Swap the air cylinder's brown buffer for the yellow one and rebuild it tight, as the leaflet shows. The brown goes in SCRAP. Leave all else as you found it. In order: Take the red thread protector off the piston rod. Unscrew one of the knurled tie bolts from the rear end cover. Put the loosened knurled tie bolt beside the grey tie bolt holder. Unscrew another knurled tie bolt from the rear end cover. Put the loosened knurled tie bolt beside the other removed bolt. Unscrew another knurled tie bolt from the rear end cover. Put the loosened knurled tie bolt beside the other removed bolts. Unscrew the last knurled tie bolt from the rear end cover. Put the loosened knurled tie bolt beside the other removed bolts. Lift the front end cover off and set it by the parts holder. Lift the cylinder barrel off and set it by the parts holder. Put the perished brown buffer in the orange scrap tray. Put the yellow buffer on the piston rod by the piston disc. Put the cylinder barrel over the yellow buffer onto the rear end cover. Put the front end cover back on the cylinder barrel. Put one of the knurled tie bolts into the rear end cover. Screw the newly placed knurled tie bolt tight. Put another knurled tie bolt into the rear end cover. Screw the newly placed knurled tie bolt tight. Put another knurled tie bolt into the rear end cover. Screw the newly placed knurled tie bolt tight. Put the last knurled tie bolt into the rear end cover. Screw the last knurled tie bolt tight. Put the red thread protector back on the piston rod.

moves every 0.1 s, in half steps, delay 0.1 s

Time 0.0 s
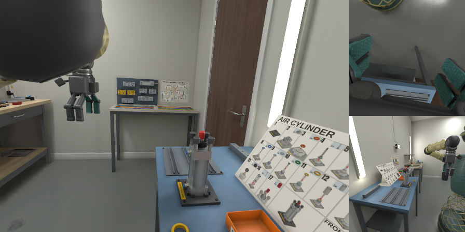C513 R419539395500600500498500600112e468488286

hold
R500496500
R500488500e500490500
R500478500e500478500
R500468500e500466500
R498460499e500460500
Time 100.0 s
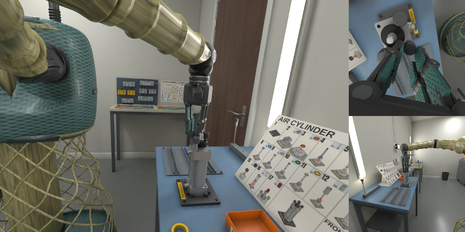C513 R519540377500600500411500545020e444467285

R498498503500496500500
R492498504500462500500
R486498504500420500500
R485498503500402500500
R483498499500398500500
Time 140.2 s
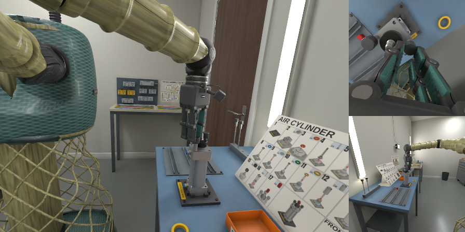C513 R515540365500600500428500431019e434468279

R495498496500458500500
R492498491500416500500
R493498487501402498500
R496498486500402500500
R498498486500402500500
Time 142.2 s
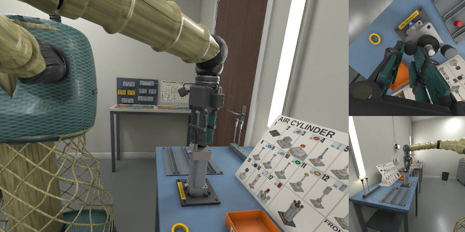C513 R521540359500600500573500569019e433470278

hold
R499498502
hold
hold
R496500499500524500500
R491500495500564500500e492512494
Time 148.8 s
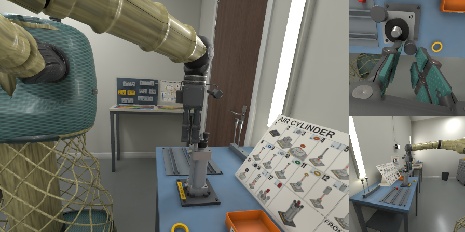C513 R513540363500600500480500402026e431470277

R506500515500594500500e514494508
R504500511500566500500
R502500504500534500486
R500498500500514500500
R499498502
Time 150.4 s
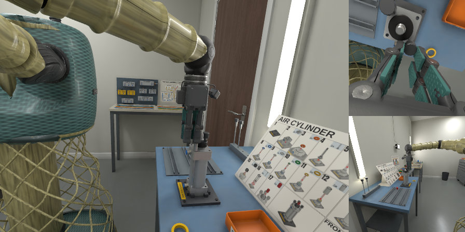C513 R514540361500600500524500403019e430470276

R507498491500404500500e497510498
R511498493500404500500e501508498
R512498494500402500500e504504501
R512498497502404501500
R514498501500402500500
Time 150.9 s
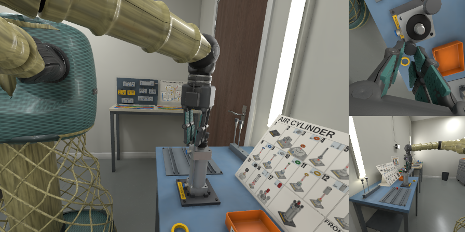C513 R516540358500600500592500460019e430472276

R515498504500400500500
R513498506500400500500
R513498510500400500500
R508498509500418500500
R505498507500450500500
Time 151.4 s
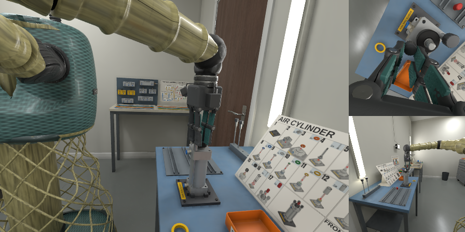C513 R520540358500600500586500551019e433471278

R501498506500478500510
R499498504500494500506
hold
hold
R497500498500524500500
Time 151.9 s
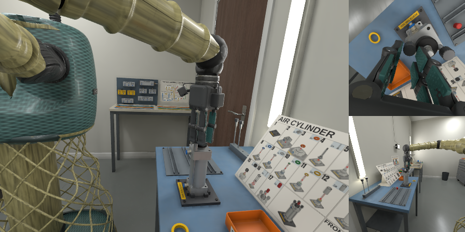C513 R521540359500600500572500570026e434470278

R489500494500564500500
R485498493500590500500
R484498495500598500500e486512492
R484500498500602500500
R486500502500600500500
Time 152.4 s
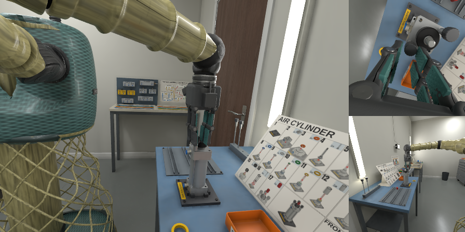C513 R519540358500600500598500517026e431471277

R485498506500598500500
R485498509500596500500
R487500510500596500500
R489500511500598500500
R492498514500596500500
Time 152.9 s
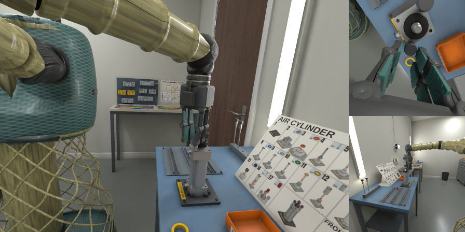C513 R515540359500600500573500431026e429472276

R493498515500596500500e506496505
R496498515500598500500e508500503
R499500514500598500500
R502500517500596500500
R505500517500598500500
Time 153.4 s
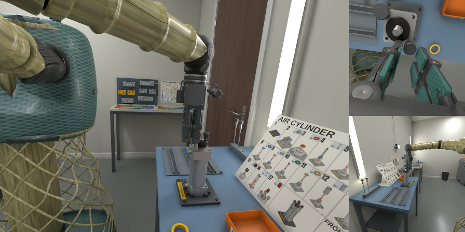C513 R514540362500600500489500401026e431470277

R506498515500594500500
R504498511500566500500
R502498504500534500486
R502500501500514500500
hold
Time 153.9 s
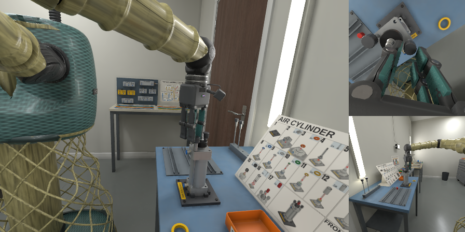C513 R515540365500600500428500431021e433467279

R499500502
hold
hold
R495500496500458500500
R492500491500414500500
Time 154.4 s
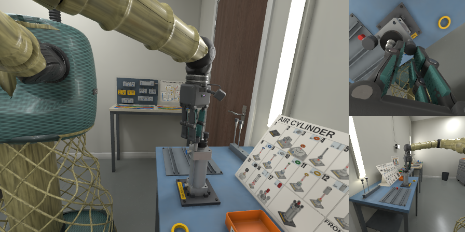C513 R515540365500600500430500428019e434467279

R493500487500400500500e486520489
R496500486500402500500
R498500486500404500500
R503500487500404500500
R504500488500404500500
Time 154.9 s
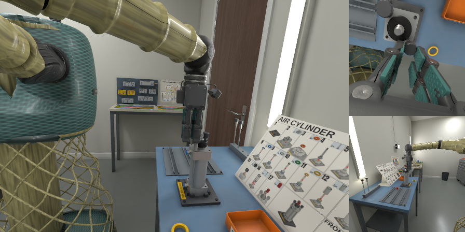C513 R514540361500600500515500401019e430471277

R506500489500404500500
R507500491500404500500
R511500493500402500500
R512500494499402502500
R514500498499402502500e509506502
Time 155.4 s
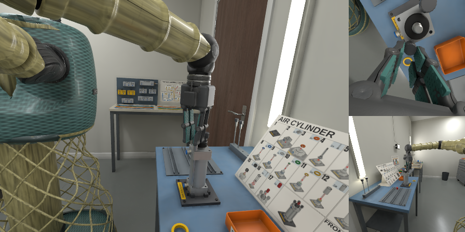C513 R516540358500600500588500452019e429471276

R514500501500402500500e509502505
R513500503502400501500e509498505
R513500506500398500500
R513500510500398500500
R510500510500418500500
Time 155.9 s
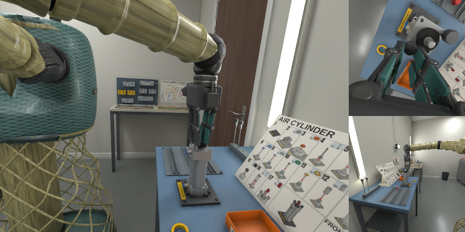C513 R520540358500600500590500543019e432471277

R504500508500450500500
R501500506500478500510
R499500504500494500506
hold
hold
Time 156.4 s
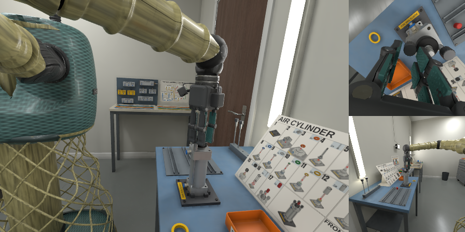C513 R521540359500600500572500570025e434470278

R496498499500522500500
R489498494500564500500
R486498492500592500500
R485498496500600500500
R484500500500600500500
